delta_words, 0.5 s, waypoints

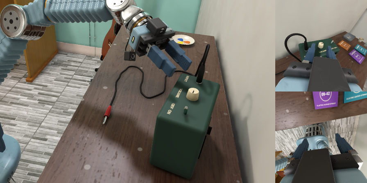R -211 336 239, 0 100 0, -16 0 -99, 94. L 112 292 505, 59 29 -75, -78 0 -62, 40. Camera 494, 5 59 81, 100 -8 0

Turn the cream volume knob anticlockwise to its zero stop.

R right 0 L right 32 down 26 near 46 tipaway 2 cw 1 tipleft 2
